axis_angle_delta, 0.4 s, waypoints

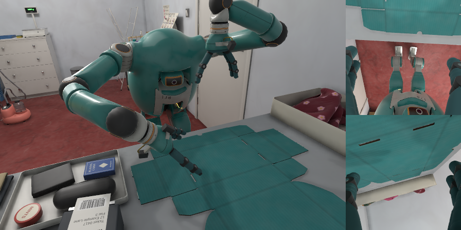R 604 -133 856, -10 75 -65, -97 6 22, 126, tips 0 -75 146, 12 74 147, -12 74 147. L 436 57 1015, 0 0 -100, 0 -100 0, 126, tips 0 75 145, 12 -74 147, -12 -74 147. Base. Camera 1069 -334 1238, -84 29 -46, 34 94 -4

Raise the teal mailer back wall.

right position: 1.1 -5.4 -1.6; rotation: -0.94 -0.12 0.32 23.7; thumb: 0.0 0.0 0.0; index: 0.0 0.0 0.0; middle: 0.0 0.0 0.0
left position: 0.0 0.0 0.0
